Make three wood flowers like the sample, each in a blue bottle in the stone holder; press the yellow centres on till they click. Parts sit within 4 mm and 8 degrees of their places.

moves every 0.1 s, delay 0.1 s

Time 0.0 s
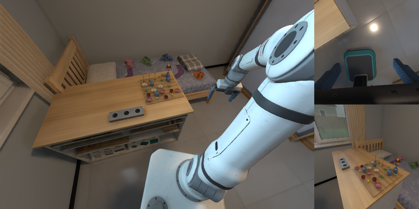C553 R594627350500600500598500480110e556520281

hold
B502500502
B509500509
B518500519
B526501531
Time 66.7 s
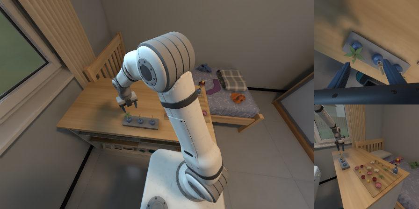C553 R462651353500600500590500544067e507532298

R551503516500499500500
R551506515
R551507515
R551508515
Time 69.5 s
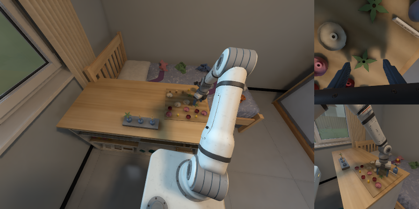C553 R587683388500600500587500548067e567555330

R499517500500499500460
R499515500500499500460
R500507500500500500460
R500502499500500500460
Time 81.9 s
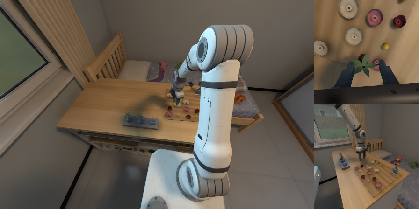C553 R532659372501600500524500403050e537532310

R461487464500502501500
R460488463499503500500
R460489463499503500500
R460491463499502501500
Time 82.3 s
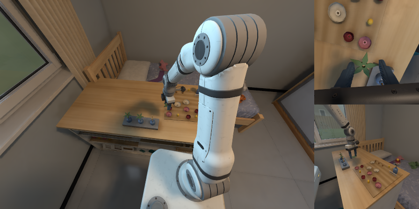C553 R515654356501600500520500402050e530526297

R462493465500502501500
R468497470500502501500
R475501478499502501500
R486502488499502500500
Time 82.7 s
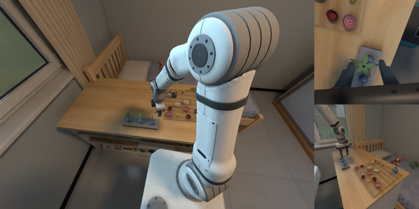C553 R501653344500600500518500402050e526523290

hold
hold
hold
hold
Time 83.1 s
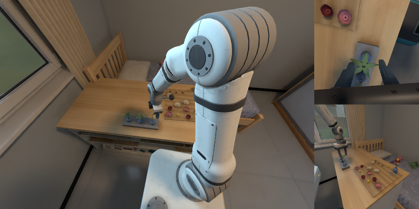C553 R500653343500600500517500401050e525523289

R495500499
R489501498
R485503497
R485505497
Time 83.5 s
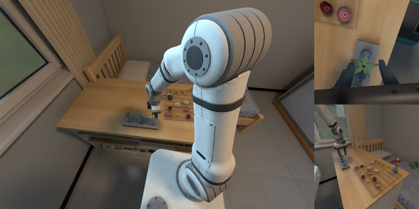C553 R496654342501600500517500401050e523524290

R489505497
R494504498500500501500
R497504499
R499505500
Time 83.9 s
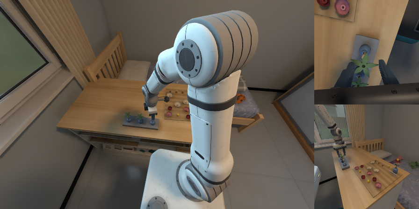C553 R493656341500600500517500401050e521524291

R500506500
R500505500
R500503500
hold
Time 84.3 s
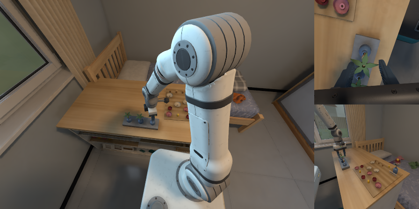C553 R493658341500600500517500401050e520525292

hold
hold
R500507500
R500514500
R500518500
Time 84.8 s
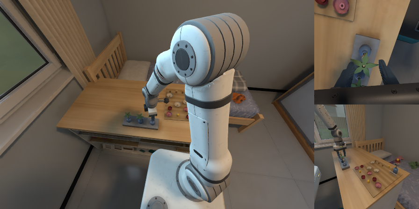C553 R493660341500600500517500401050e519526295

R500516500500500500511
R501510500
R500504500
hold
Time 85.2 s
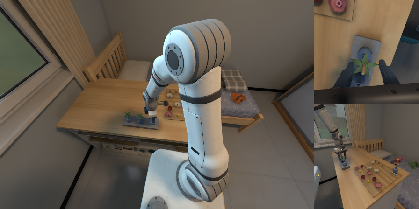C553 R493665341500600500517500401060e517529298

hold
hold
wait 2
R500488500
R502477501500500500511
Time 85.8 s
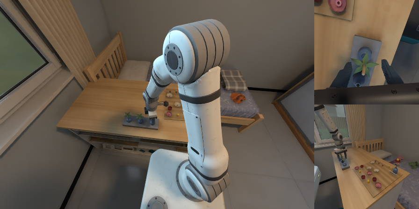C553 R493665341500600500517500401061e518528297

R510472508
R519477516
R527490526
R533504531
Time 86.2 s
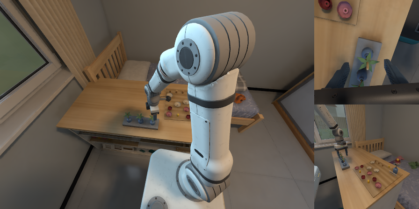C553 R498655346500600500517500401072e524525294

R536513533
R536515533
R536516532
R535518531
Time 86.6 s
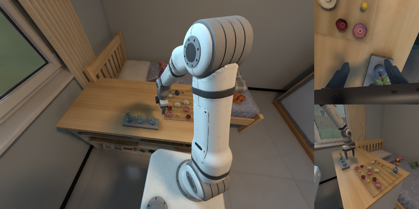C553 R512659358499600499517500401072e528528302

R535519532
R535520532
R534521531
R534521530
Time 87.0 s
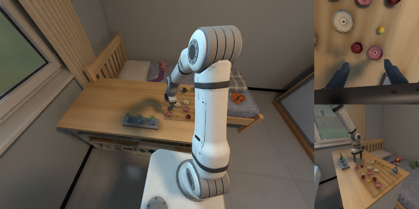C553 R529668373499600499517499401072e536538318

R533522530
R531523528
R525523522
R517519515
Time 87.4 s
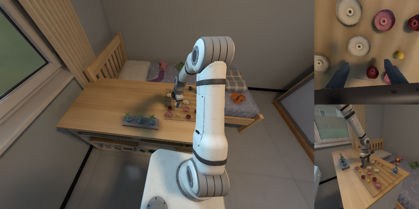C553 R542678385499600499517500401072e543548328

R508511508
hold
hold
hold
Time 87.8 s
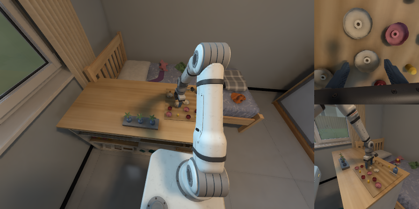C553 R546682388500600500517500401072e544550331

hold
R500510500
R501520500500500500460
R501518500500500500460
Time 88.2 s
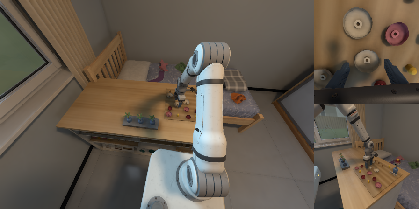C553 R546685388500600500517500401072e544553333

R500508500500500500460
R500501499500500500460
R500500499500500500460
R500500500500500500490
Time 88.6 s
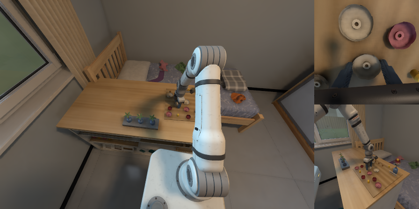C553 R546688388500600500517500401057e544554334

R500500500500500500490
R500500500500500500490
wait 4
R495488498
R488476495
R475469489
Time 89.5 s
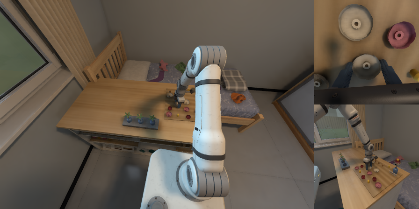C553 R544685387500600500517500401057e543551331

R463469484
R456472481
R454474480500500500500
R454476480
